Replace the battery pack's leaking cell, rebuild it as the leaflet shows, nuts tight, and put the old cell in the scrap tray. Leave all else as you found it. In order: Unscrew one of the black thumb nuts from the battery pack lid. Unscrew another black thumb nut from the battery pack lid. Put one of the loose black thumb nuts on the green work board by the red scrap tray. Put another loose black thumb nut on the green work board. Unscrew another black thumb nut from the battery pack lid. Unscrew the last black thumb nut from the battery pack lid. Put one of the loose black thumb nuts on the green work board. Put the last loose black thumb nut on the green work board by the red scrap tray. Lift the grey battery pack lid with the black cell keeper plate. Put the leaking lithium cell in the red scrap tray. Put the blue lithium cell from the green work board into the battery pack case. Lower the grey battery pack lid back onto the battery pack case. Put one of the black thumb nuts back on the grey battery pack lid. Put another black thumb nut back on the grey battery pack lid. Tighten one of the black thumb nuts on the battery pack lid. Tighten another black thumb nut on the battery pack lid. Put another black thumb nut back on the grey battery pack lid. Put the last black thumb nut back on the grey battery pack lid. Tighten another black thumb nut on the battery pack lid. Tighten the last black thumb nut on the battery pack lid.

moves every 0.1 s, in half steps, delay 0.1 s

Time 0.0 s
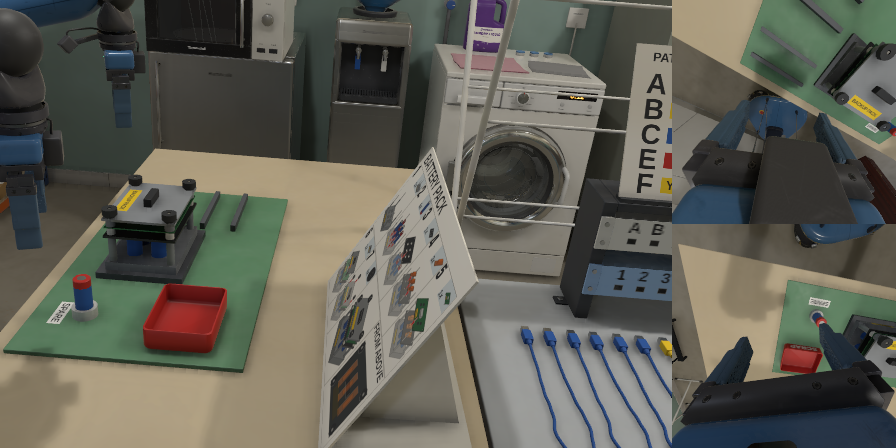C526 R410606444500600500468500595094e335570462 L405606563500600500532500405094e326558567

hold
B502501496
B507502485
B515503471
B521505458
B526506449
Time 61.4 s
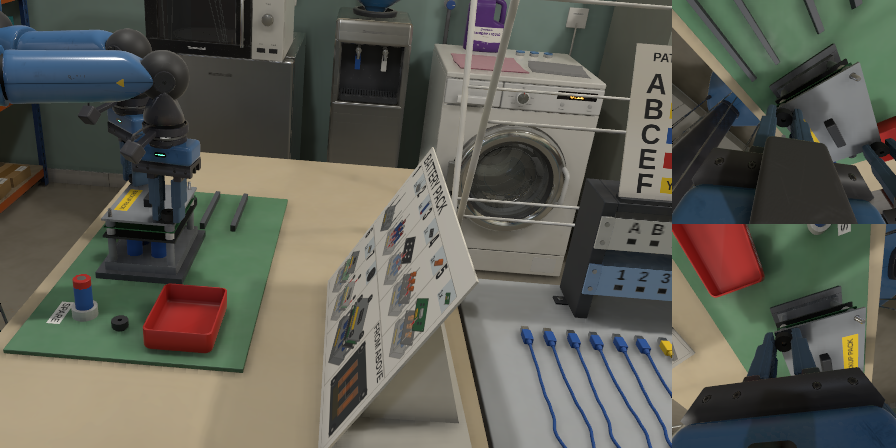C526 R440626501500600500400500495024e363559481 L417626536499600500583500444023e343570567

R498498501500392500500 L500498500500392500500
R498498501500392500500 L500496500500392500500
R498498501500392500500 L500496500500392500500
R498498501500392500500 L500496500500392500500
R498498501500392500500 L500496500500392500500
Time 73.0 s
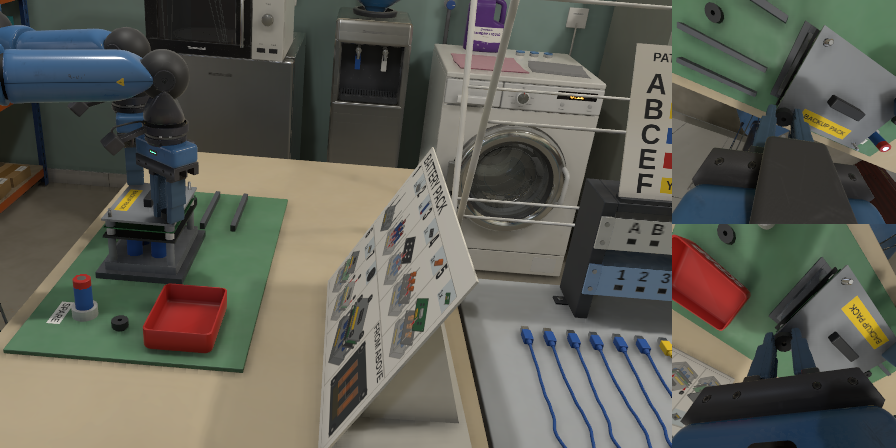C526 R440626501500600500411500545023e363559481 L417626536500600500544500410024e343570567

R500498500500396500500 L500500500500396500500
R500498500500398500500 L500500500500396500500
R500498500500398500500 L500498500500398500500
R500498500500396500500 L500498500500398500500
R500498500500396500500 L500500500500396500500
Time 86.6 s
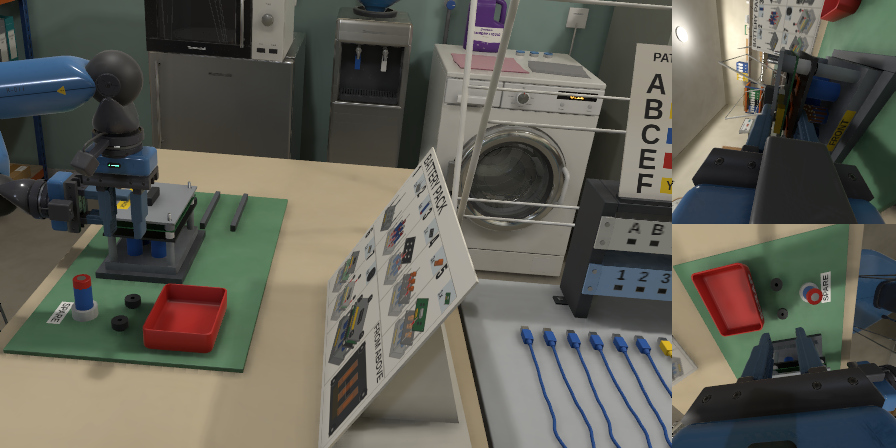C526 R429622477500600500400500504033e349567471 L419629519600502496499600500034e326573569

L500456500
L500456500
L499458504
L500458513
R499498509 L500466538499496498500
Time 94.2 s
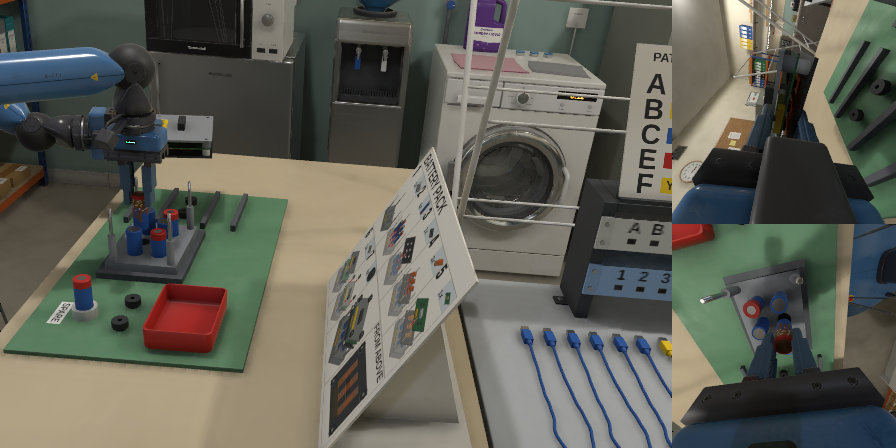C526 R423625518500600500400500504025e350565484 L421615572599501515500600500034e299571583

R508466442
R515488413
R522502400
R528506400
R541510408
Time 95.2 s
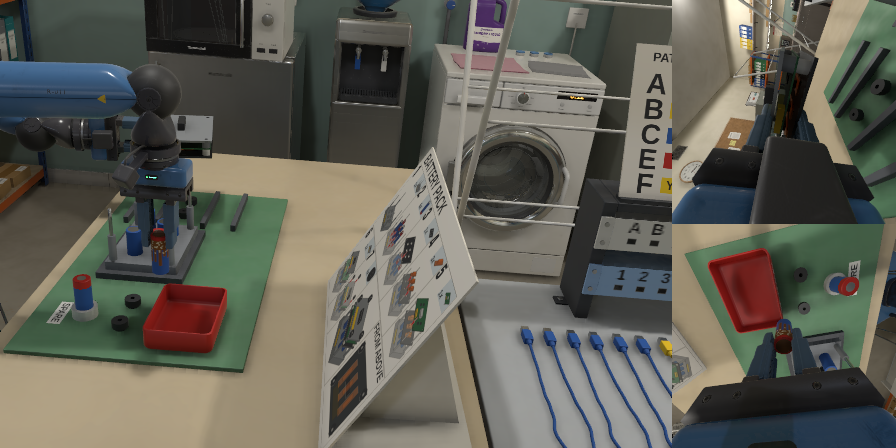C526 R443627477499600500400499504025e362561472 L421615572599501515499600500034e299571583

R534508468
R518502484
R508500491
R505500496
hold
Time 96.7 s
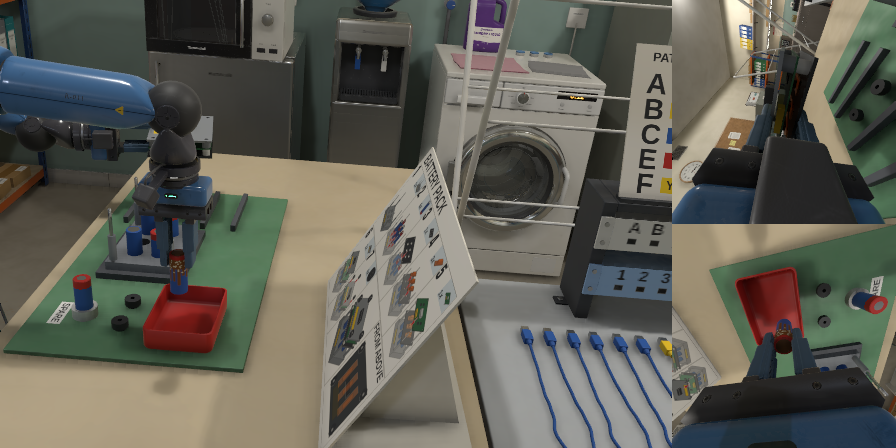C526 R450629470500600500400500504025e372554469 L421615572599501515499600500034e299571583

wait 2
R497524499
R497548499
R500548500
R502534499
R500522500
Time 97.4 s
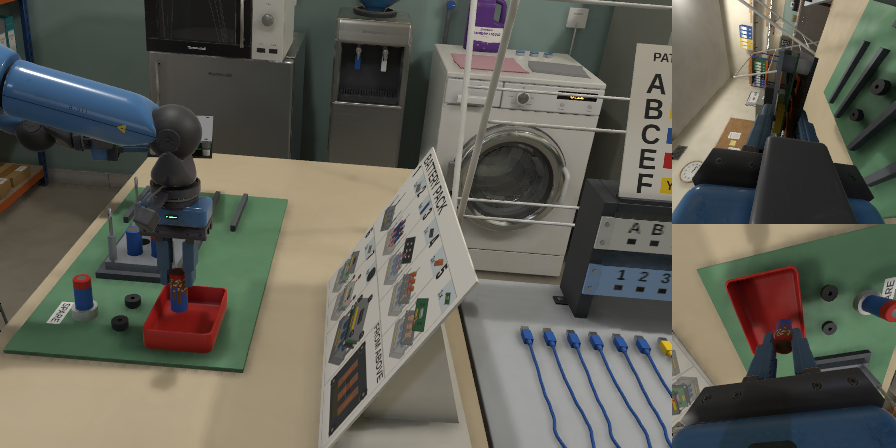C526 R450638470500600500400500504025e375552469 L421615572599501515499600500034e299571583

R498512501500500500515
R498504501
hold
hold
hold
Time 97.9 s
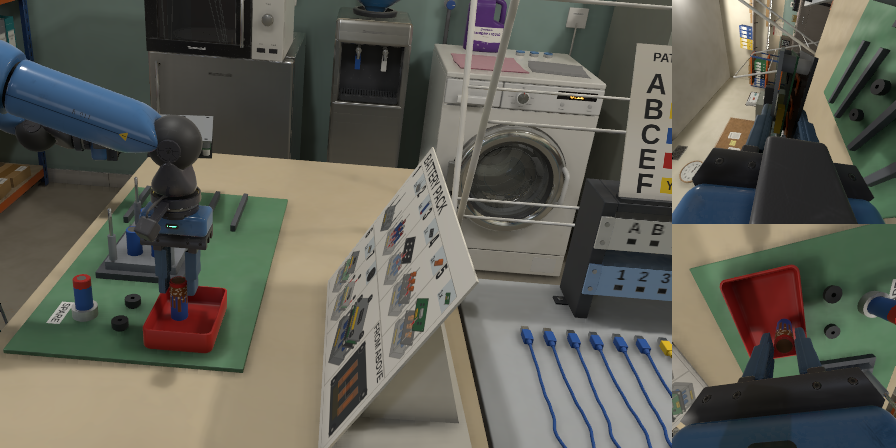C526 R450641470500600500400500504040e377550469 L421615572599501515500600500034e299571583

hold
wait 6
R497464499
R487434500
R451448499
R415474497
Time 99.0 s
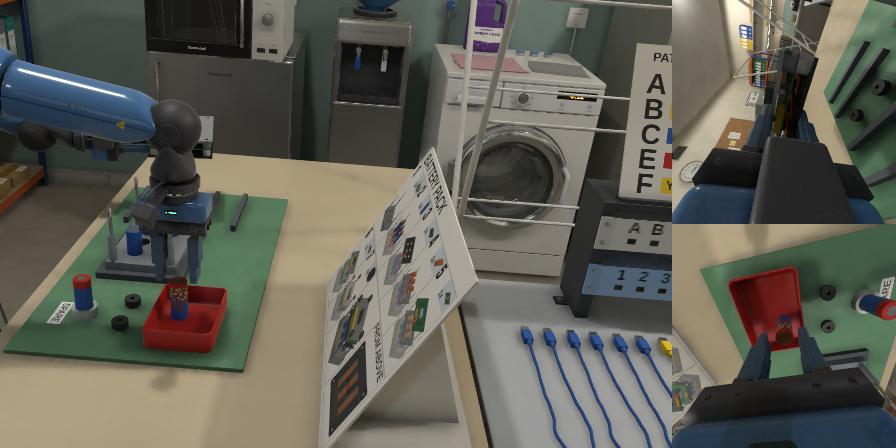C526 R449634470500600500400500504040e372554469 L421616572599501515499600500034e299571583

R393490495
R389498497
R398502498
R413502497
R440500497
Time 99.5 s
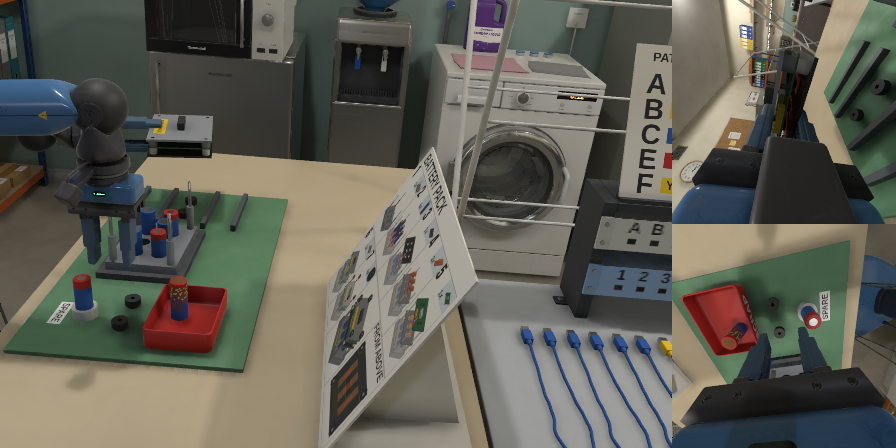C526 R423630469500600500400500504040e343569469 L421615572599500515500600500034e299571583

R464500499
R481500500
R489502499
hold
hold
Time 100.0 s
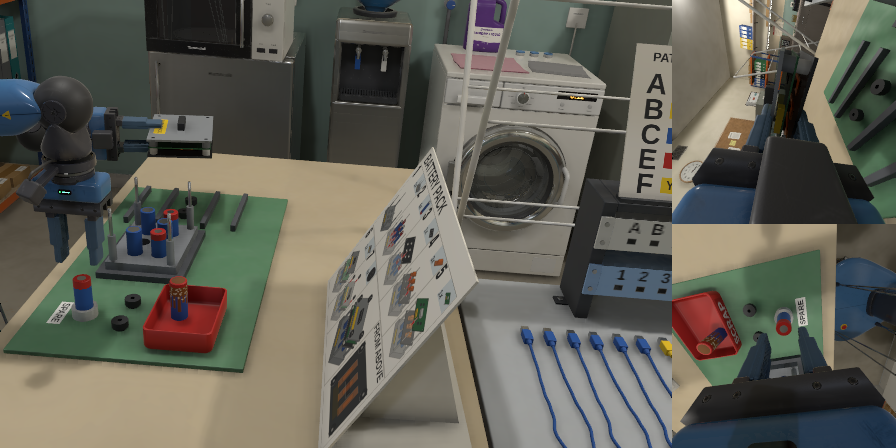C526 R414630469500600500400500504040e334572468 L421615572599501515499600500034e299571583

hold
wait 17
R500504500
R499524498
R499544498
R501546497
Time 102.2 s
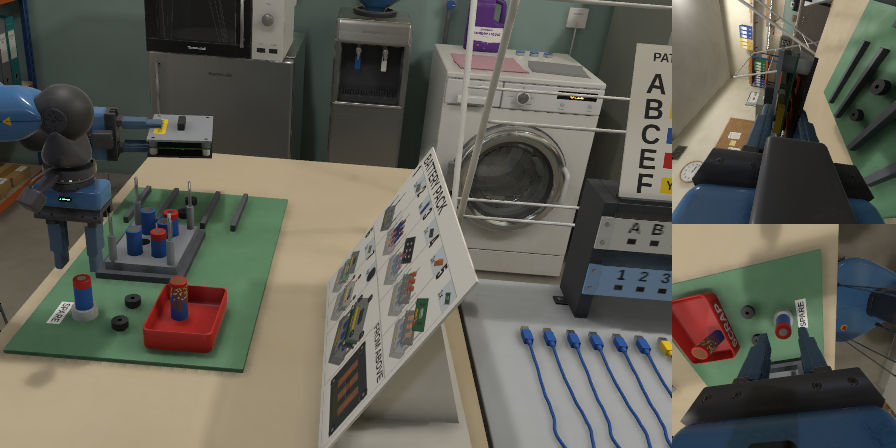C526 R414636469499600500400499504040e334572468 L421615572599501515500600500034e299571583

R502536499
R500524500
R498514501
hold
hold
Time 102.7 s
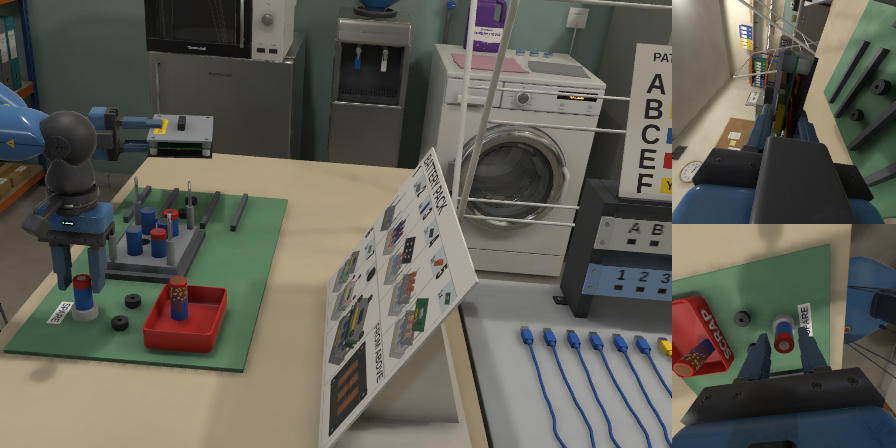C526 R414642469500600500400500504040e335572468 L421615572599501515500600500034e299571583

R500498500500500500460
hold
hold
hold
hold
hold
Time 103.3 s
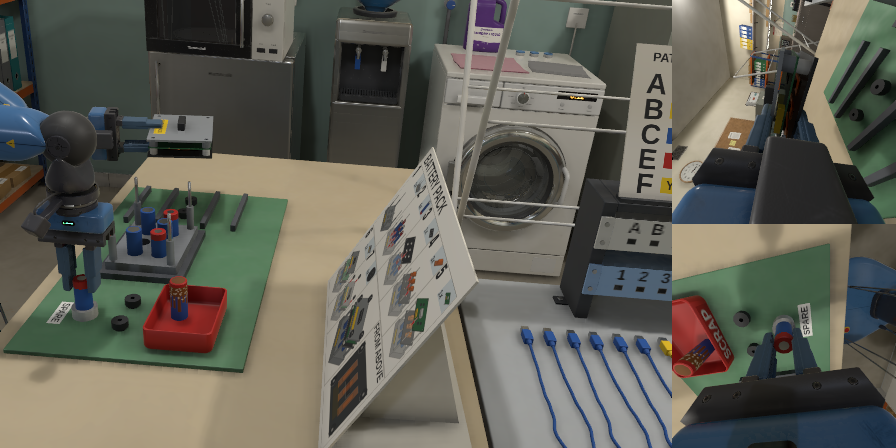C526 R414642469499600500400499504025e335572468 L421615572599501515499600500034e299571583

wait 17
R498496501
R498476501
R500452500
R503430503
R506420511
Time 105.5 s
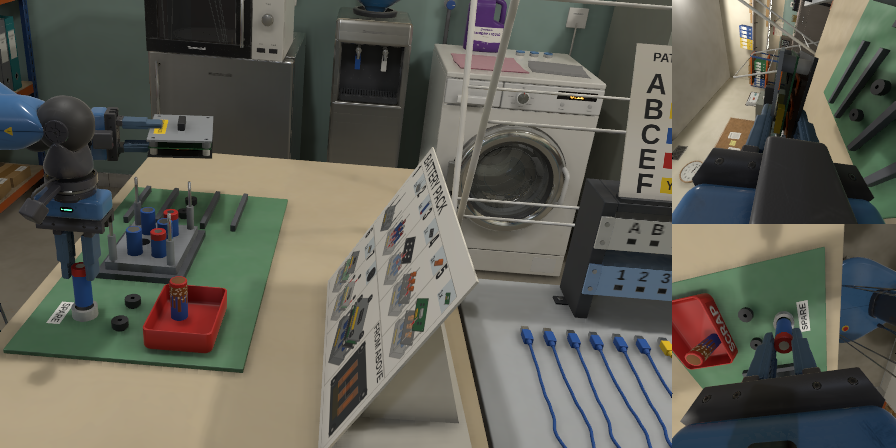C526 R414635469500600500400500504025e334572468 L421615572599501515500600500034e299571583

R518430536500500500500
R533450563
R544474580
R547490590
R535498594
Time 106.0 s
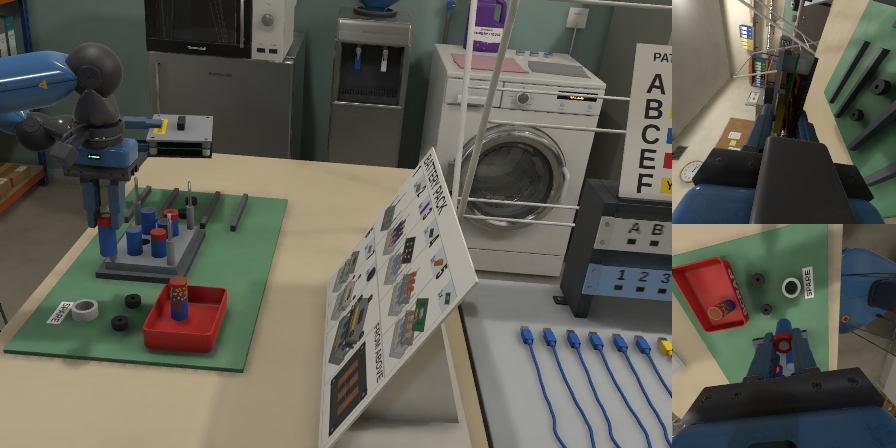C526 R424621486499600499400500504025e345569473 L421615572599501515499600500034e299571583

R518498593
R501498590
R489498586
R483498583
R486502578
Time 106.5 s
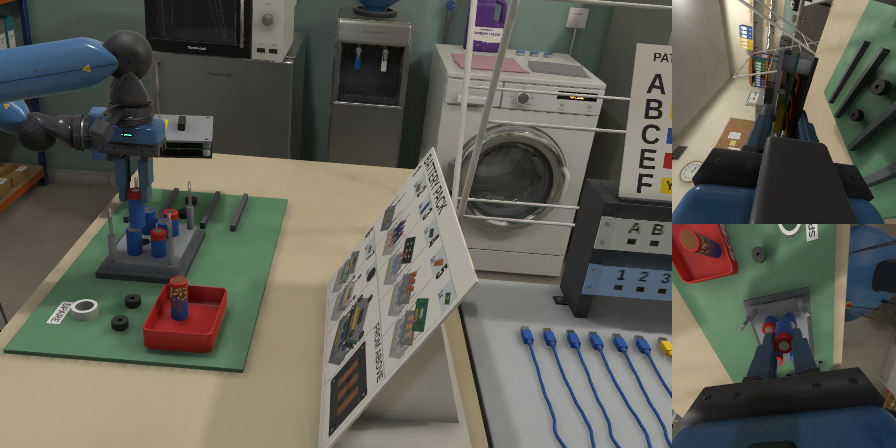C526 R425621509500600499400500504025e350566480 L421615572599501515500600500034e299571583

R490520554
R496540525
R498546507
R500542500
R499530498
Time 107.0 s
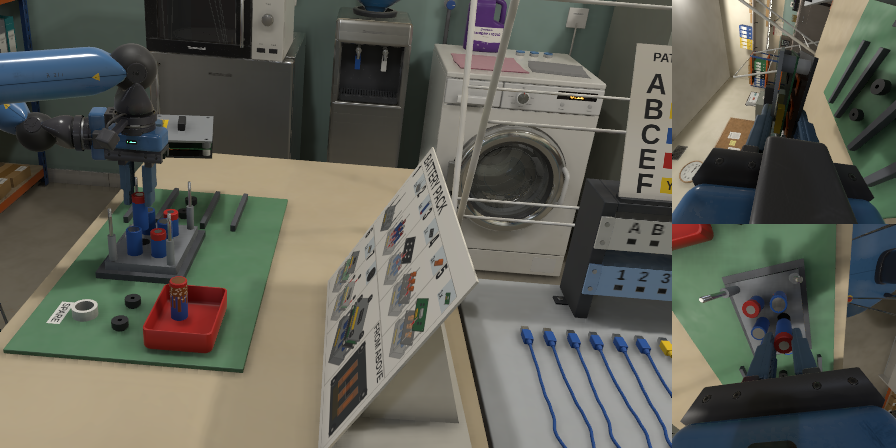C526 R423630519500600500400500504025e351565485 L421616572599501515499600500034e299571583

R497518499
R498508501
R500504500
hold
R499500498
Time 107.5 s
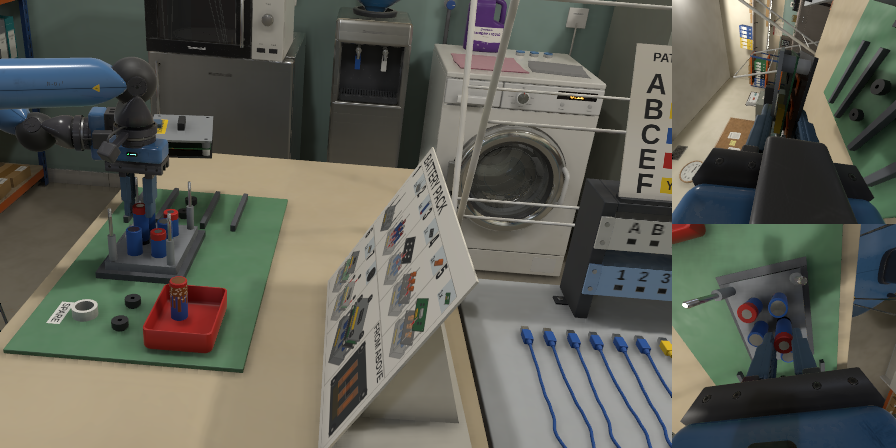C526 R423634519500600500400500504025e351565485 L421615572599501515499600500034e299571583

hold
hold
hold
R498498501
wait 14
R499502498
R499508498
R500510500
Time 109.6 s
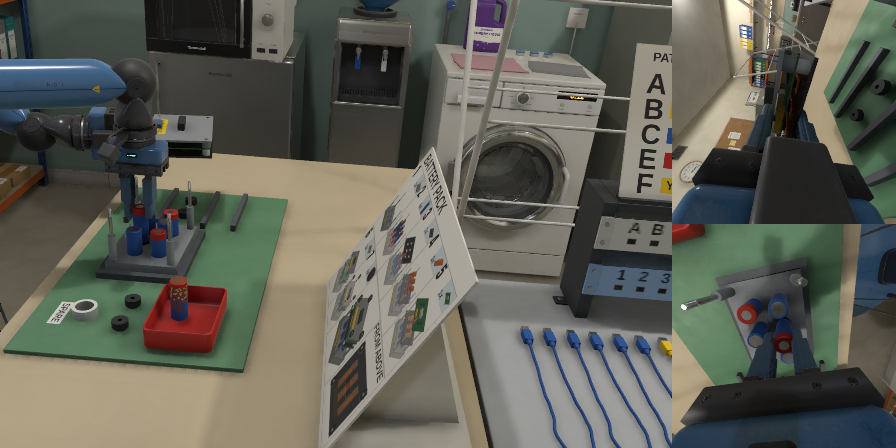C526 R423635518500600500400500504025e351565485 L421615572599501515499600500034e299571583

R500510500
R498516501
R498522501
R500518500
R500510500
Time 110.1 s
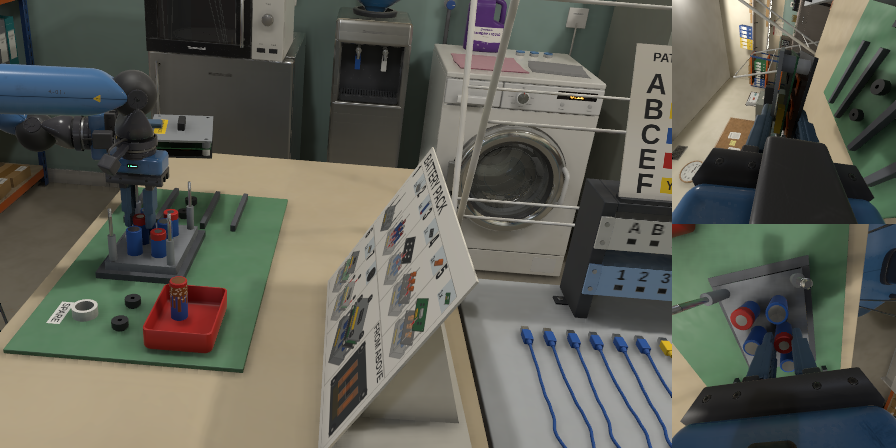C526 R423640519500600500400500504025e352564486 L421615572599501515499600500034e299571583

R500504500
hold
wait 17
R497502499500500500510
R497502499500500500508
hold
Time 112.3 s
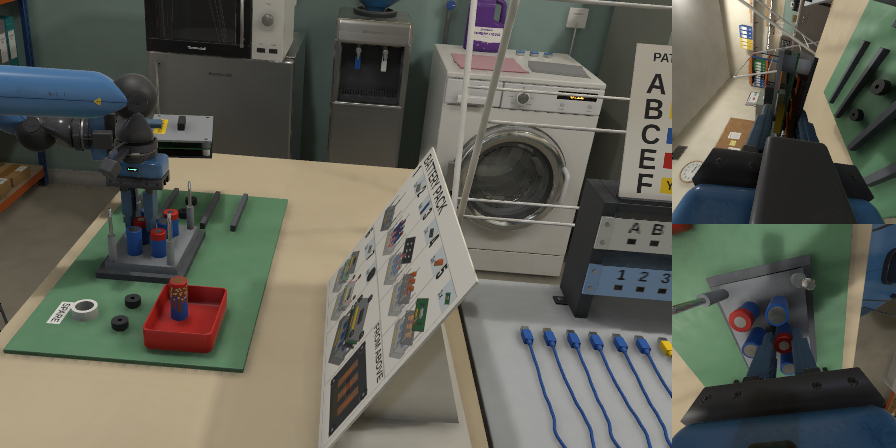C526 R423640519500600500400500504027e352564486 L421615572599501515500600500034e299571583

R500500500
R500486500
R500464500
R499444498
R499428496
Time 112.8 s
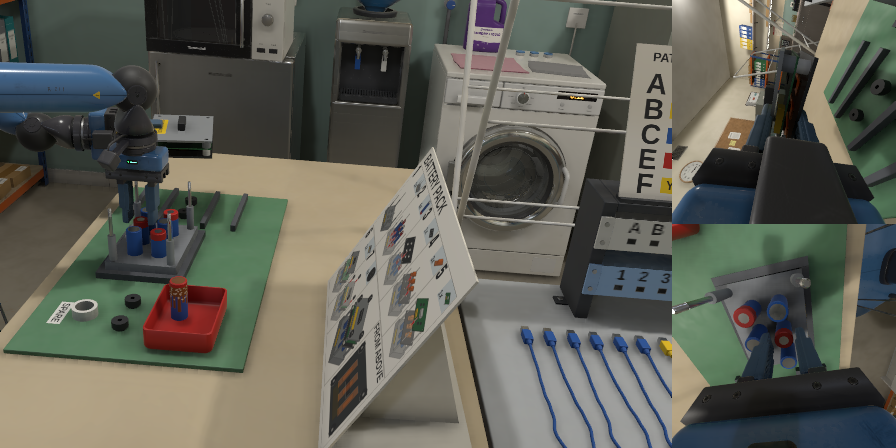C526 R423634518500600500400500504033e351565485 L421615572599501515500600500034e299571583

R502432480 L499496492
R508452449 L498496475
R513474420 L499498452500504500500
R515490405 L499498427502510499500
R515500400 L497496408501512497500
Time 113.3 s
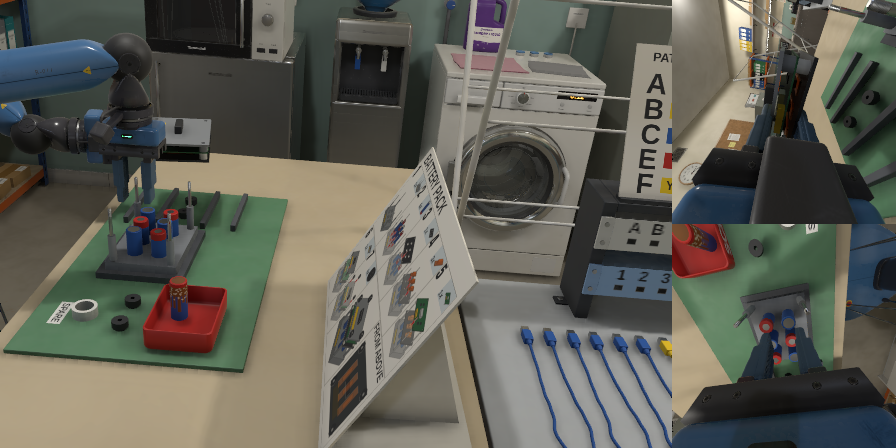C526 R425622506500600500400500504033e350566481 L421616564599501514499600500034e301571584

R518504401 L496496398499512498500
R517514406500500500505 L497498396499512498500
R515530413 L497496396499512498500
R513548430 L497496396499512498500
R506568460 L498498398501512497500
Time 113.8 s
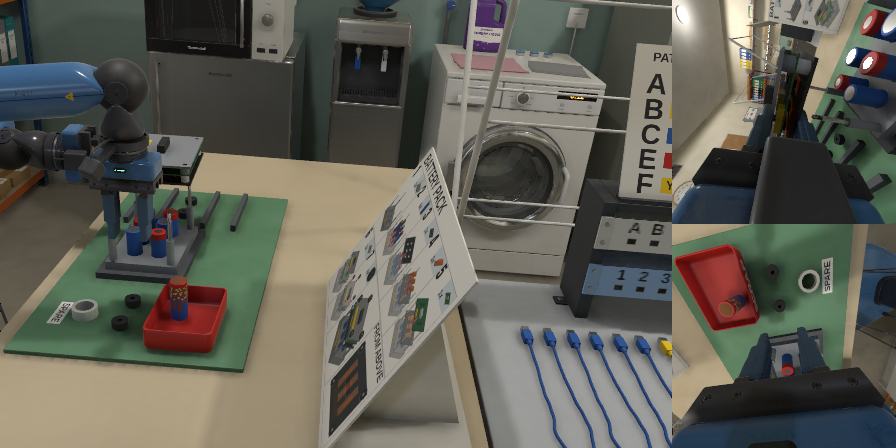C526 R430627480499600501400499504038e350567472 L420615537600501503499600500034e312573584

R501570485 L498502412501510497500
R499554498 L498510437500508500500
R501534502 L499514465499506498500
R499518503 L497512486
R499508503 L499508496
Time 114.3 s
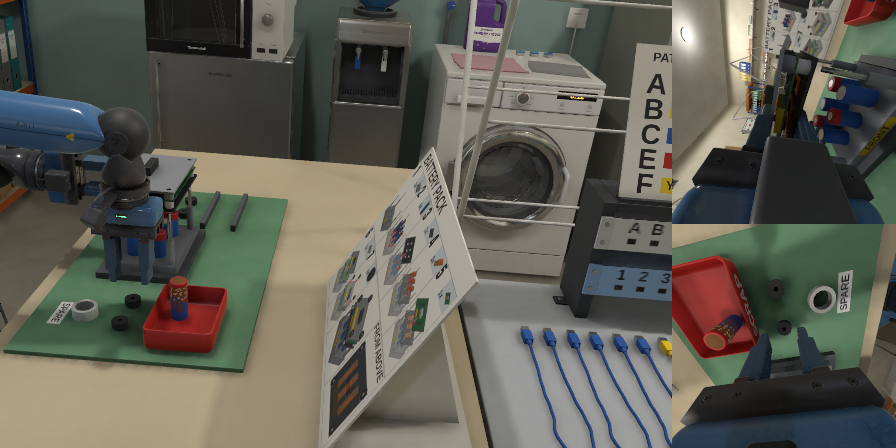C526 R430642477500600500400500504038e353566471 L419618519600500496500600500034e321574575

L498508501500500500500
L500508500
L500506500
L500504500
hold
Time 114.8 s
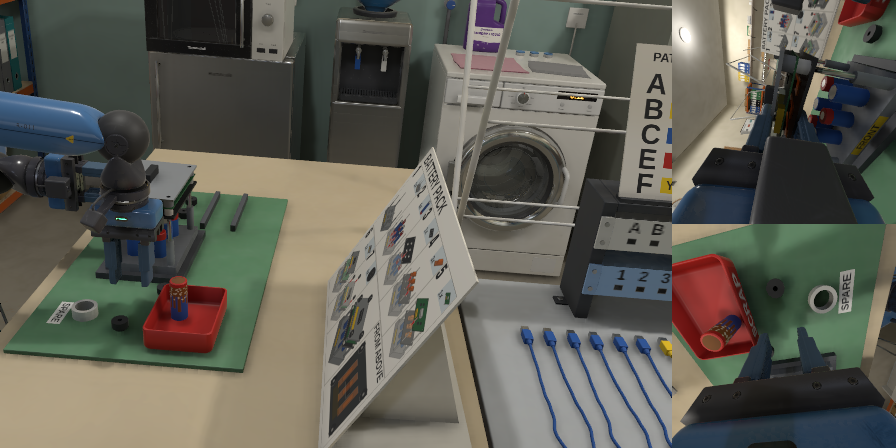C526 R430643477500600500400500504038e353566471 L419621519600501496499600500034e322574574

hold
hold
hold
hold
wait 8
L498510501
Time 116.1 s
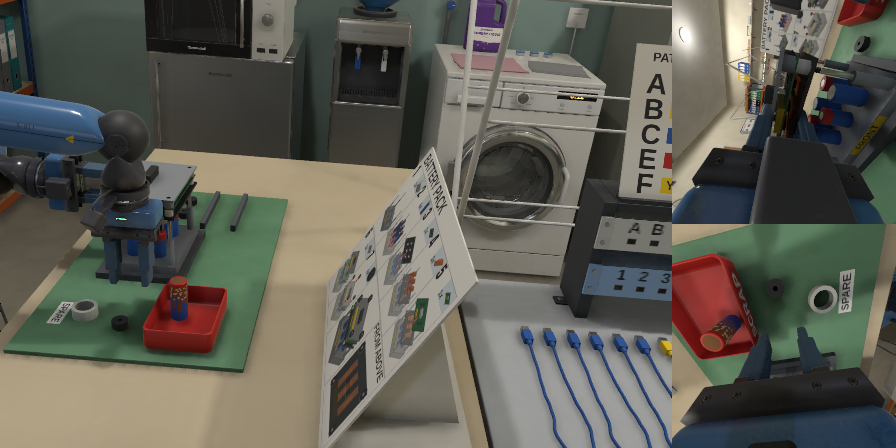C526 R430643477500600500400500504038e353566471 L419621519600501496499600500034e322574574

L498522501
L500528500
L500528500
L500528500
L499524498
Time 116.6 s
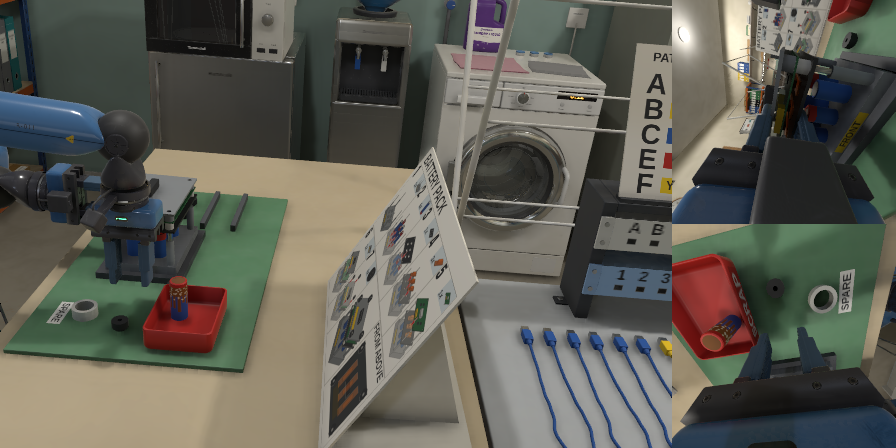C526 R430643477500600500400500504038e353566471 L419628519600501496499600500034e325573569

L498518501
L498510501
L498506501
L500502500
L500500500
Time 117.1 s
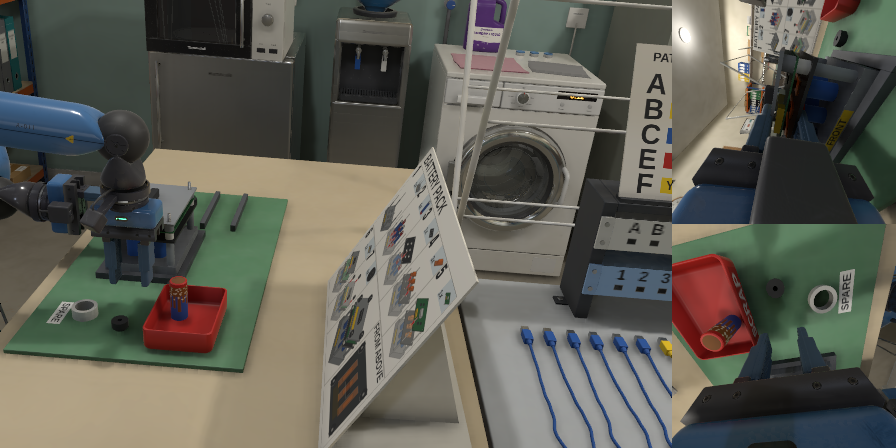C526 R430643477500600500400500504038e353566471 L419632519600500496500600500034e329573564

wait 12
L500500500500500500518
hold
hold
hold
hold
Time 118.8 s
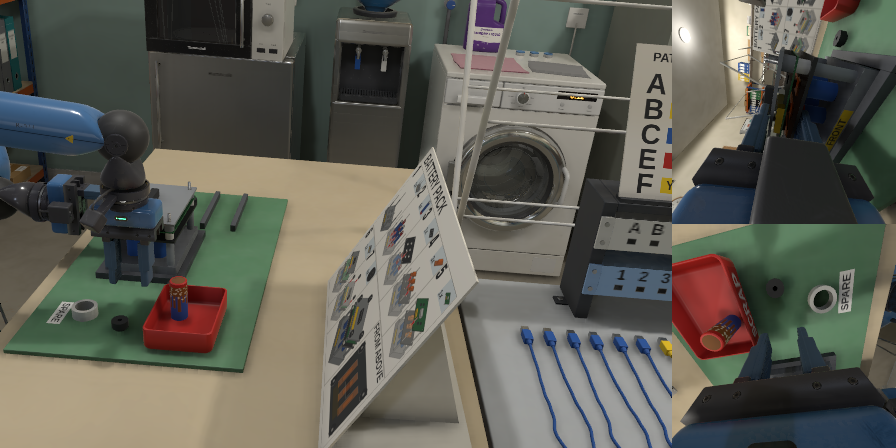C526 R430643477500600500400500504038e353566471 L419632519600500496500600500048e329573564

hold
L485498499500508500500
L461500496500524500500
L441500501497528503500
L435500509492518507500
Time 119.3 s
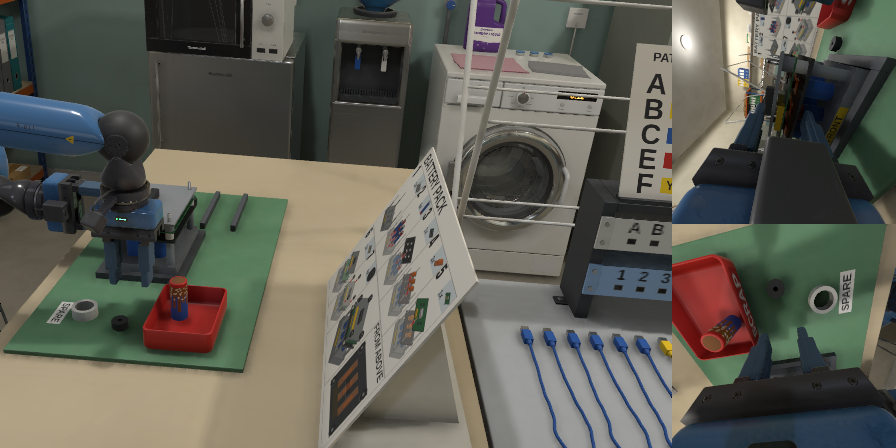C526 R430643477500600500400500504038e353566471 L415632518599500488500600500052e325573570

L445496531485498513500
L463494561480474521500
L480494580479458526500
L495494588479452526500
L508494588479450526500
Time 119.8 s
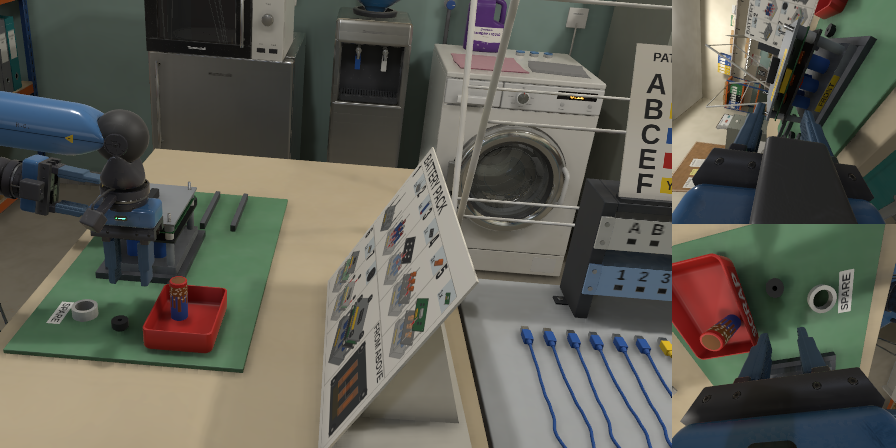C526 R430643477500600500400500504038e353566471 L403631533599516501484597482052e313573588

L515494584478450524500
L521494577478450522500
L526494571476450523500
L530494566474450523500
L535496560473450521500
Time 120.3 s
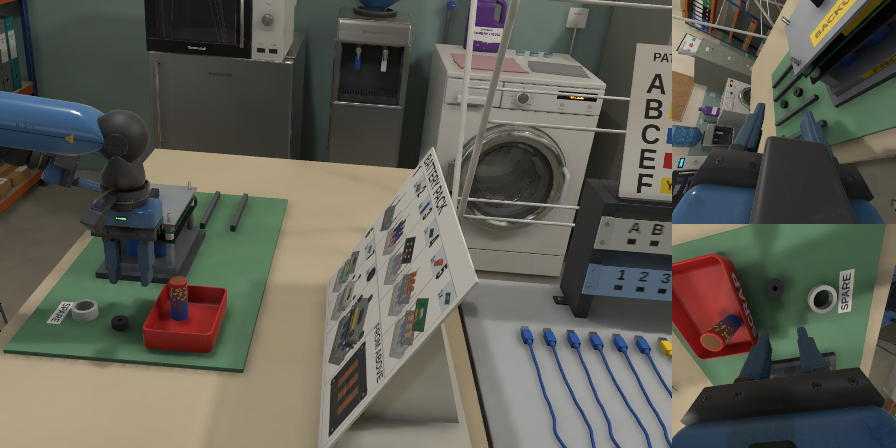C526 R430643477500600500400500504038e353566471 L408629554583543537478585452052e311573586

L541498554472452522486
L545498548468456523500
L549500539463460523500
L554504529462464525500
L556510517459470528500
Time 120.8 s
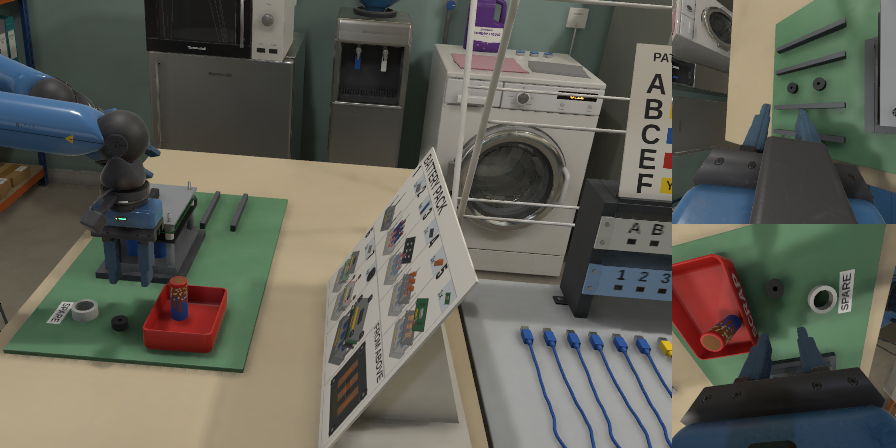C526 R430643477500600500400500504038e353566471 L420630566552572547488561421038e322574575

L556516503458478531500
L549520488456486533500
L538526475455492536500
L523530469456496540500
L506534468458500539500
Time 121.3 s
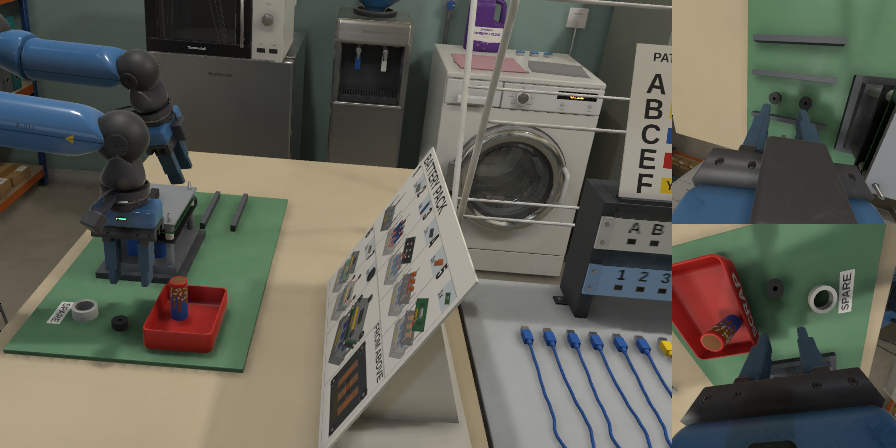C526 R430643477500600500400500504038e353566471 L432635565522595522489525404038e342571571

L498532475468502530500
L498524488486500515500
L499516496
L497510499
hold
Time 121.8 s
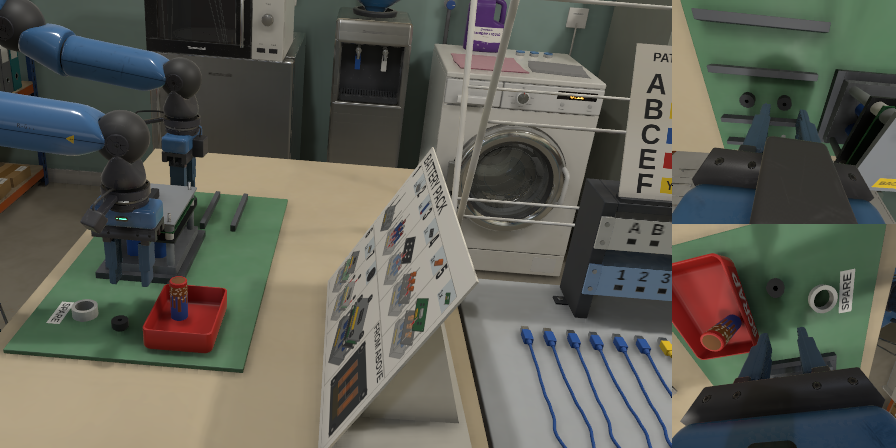C526 R430643477500600500400500504038e353566471 L433642560499600500486500401038e356566571

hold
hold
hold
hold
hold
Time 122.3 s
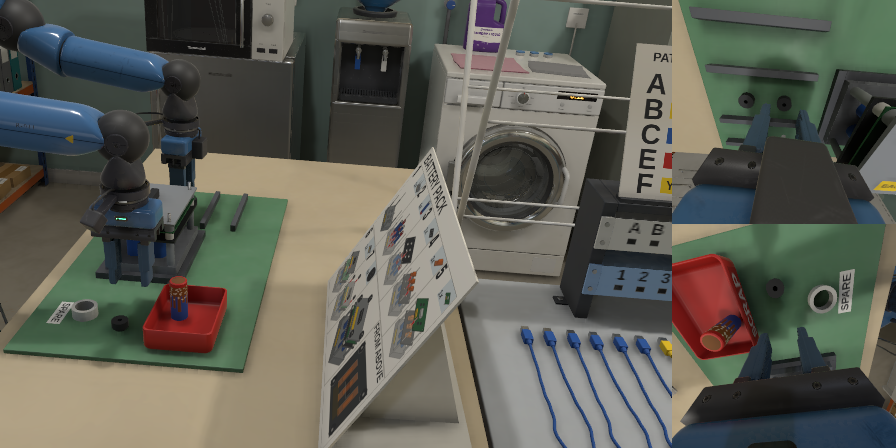C526 R430643477500600500400500504038e353566471 L433643560500600500486500401038e356566571

R524496515508504499495
R548494530515506499500
R555492532516508499500
R545494529518508498500
R530496522520508497500
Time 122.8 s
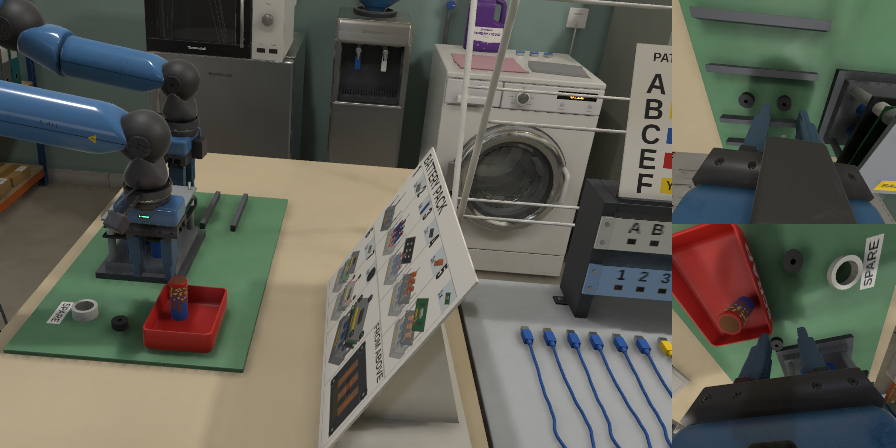C526 R441642484501599512400500510033e364560471 L433643560500600500486500401038e356566571

R517496513518506496500
R509496508516506497500
R504496507512506498500
hold
R500500500502500499500
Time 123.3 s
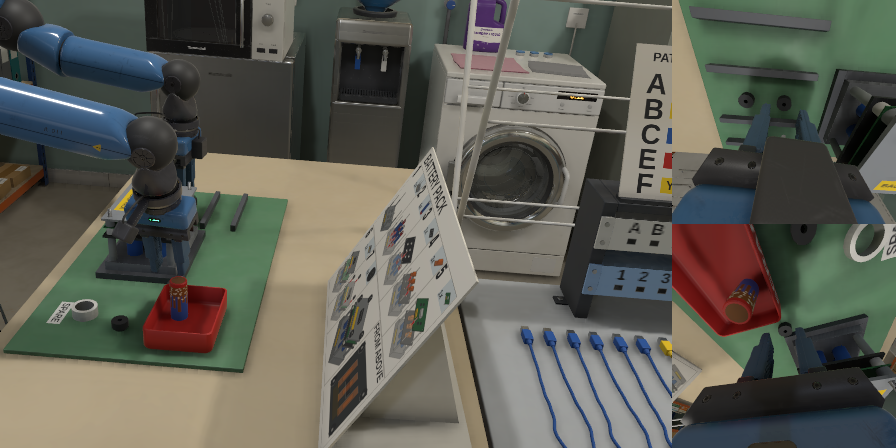C526 R443641486504597524401500515033e366559470 L433643560500600500486500401038e356566571

hold
R500500500
hold
hold
R499514504
R501530508
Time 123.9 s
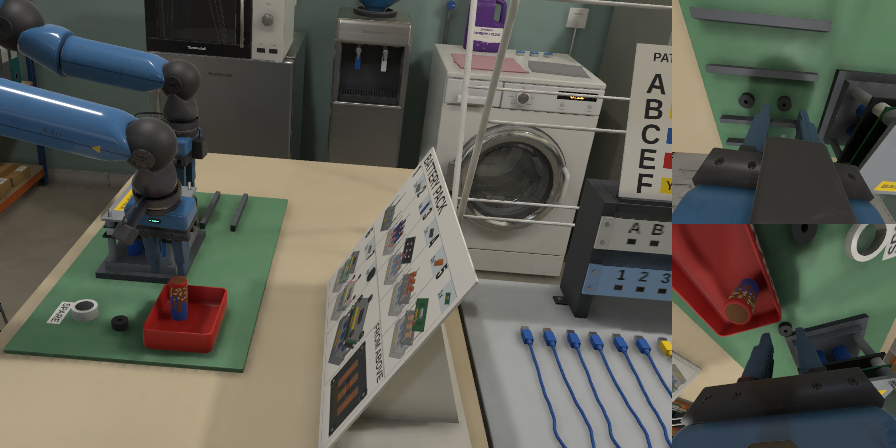C526 R443641486504597525401500514033e366559470 L433643560500600500486500401038e356566571

R499536511
R499536509
R500528506
R499520504
R501514504
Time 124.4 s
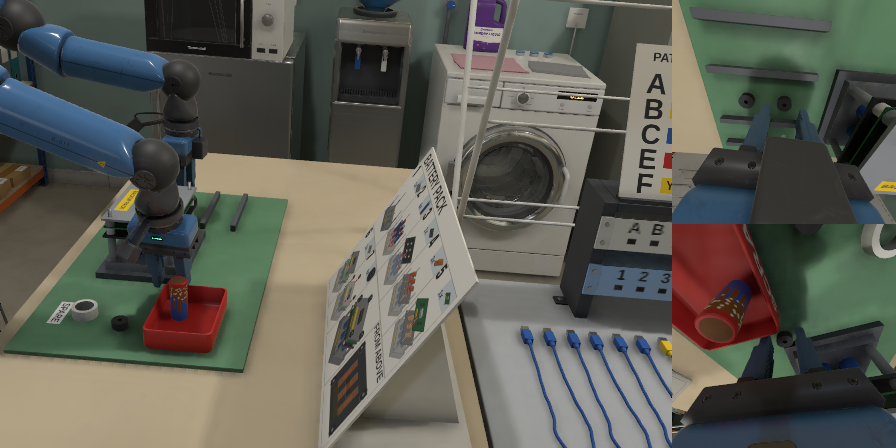C526 R444650488503597525401500514033e371555471 L433643560500600500486500401038e356566571

R499508503
R501502502
L500500500
hold
R498500501500500500467
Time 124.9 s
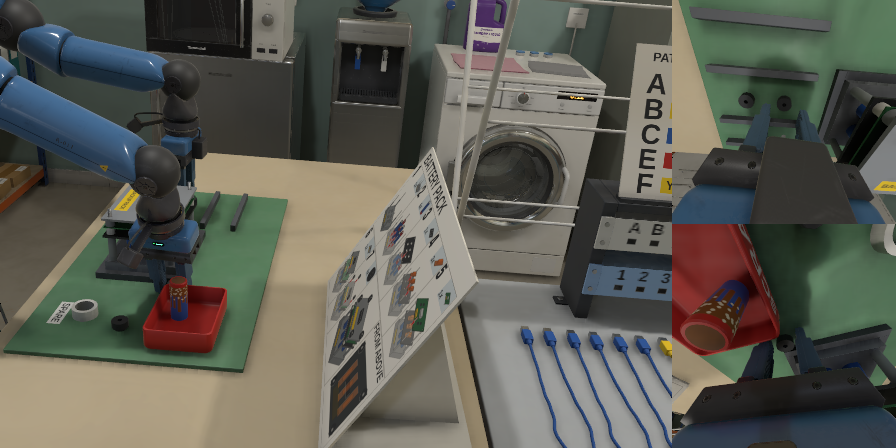C526 R444652489504597525401500514033e374552471 L433643560500600500486500401038e356566571

hold
hold
hold
hold
hold
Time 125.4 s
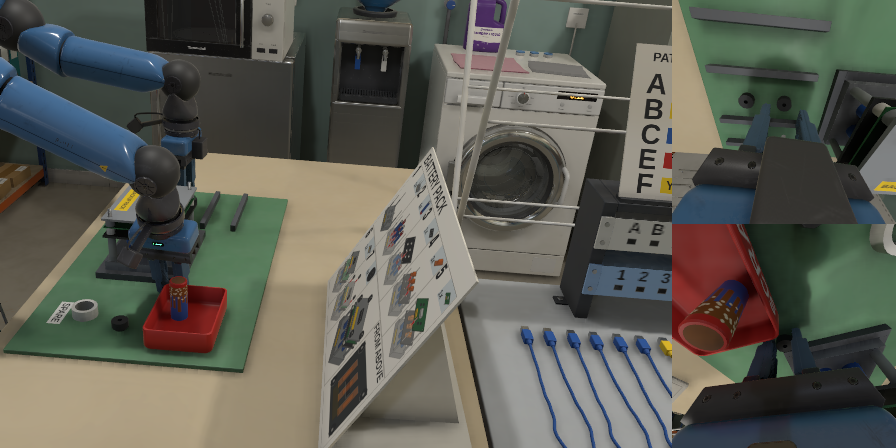C526 R444652489504597525401500514024e374552471 L433643560500600500486500401038e356566571

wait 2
R499476498
R498454494
R485448486
R468452479
R448474469
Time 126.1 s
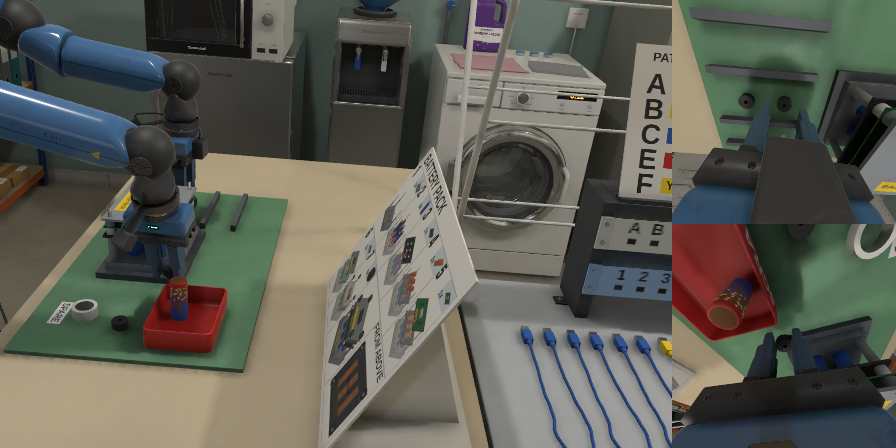C526 R440642486504597524401500514024e362561470 L433643560500600500486500401038e356566571

R439502461
R449528468
R470542480
R489544491
R499534498
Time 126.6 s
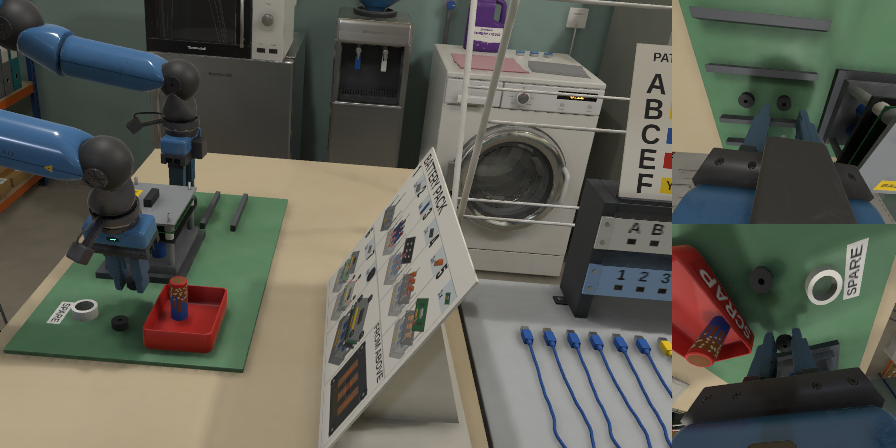C526 R429648480503597525401500514024e351566467 L433643560500600500486500401038e356566571

R500522500
R498512501500500500514
hold
R500500500
hold
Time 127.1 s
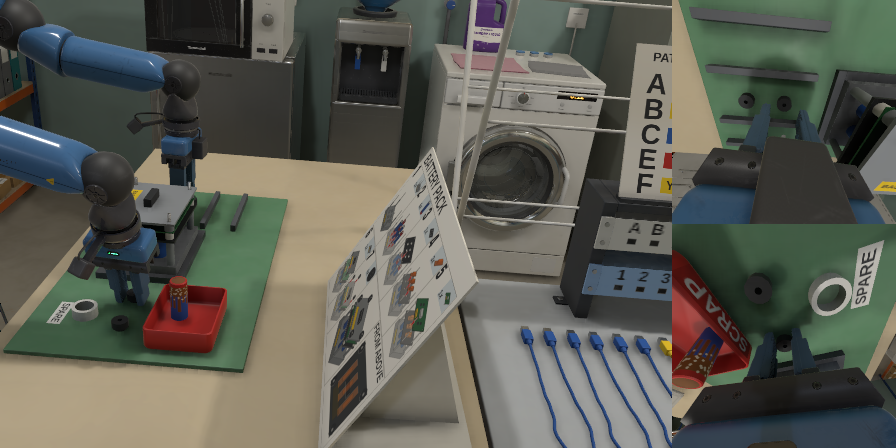C526 R430652480503597525401500514024e353565467 L433643560500600500486500401038e356566571

hold
hold
R500498500498500501500
R501496502490500501500
R501496504480500503500
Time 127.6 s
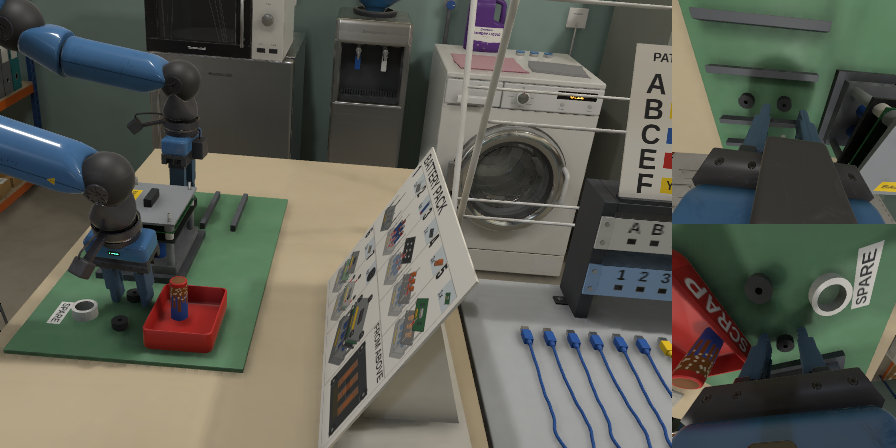C526 R430652480503597523401500514038e354565467 L433643560500600500486500401038e356566571

R499498504475500502500
R499502504475500502500
R499506504478500503500
R501506504484500503500
R501504502491500503500
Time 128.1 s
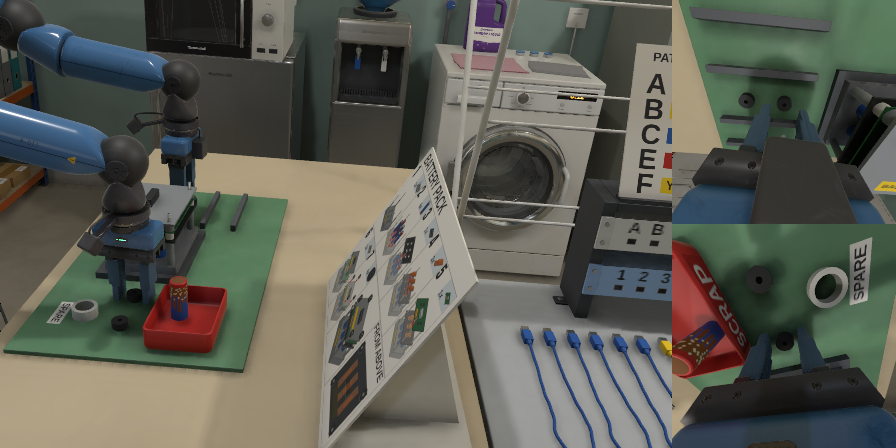C526 R430653481500600501401500514038e356564472 L433643560500600500486500401038e356566571

hold
R498500501
hold
hold
hold
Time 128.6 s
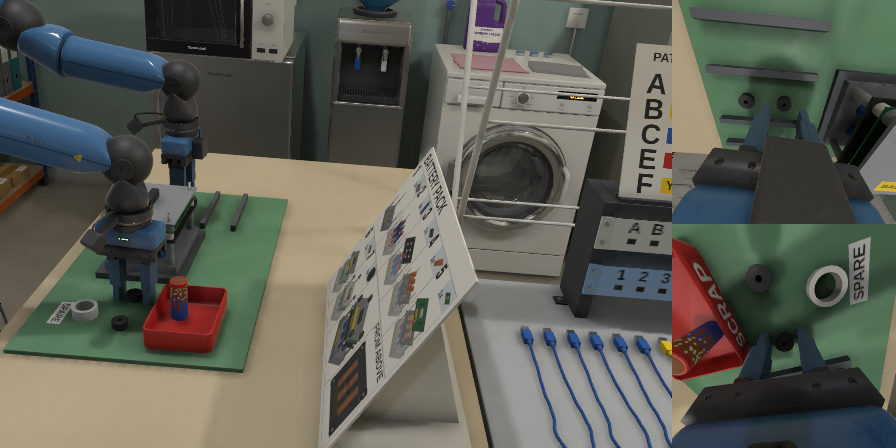C526 R430653481500600500401500514038e357564473 L433643560500600500486500401038e356566571

R500500500501500497500 L500522500
L499544498
R498500501 L499544498
L500534500
R498500501 L500520500
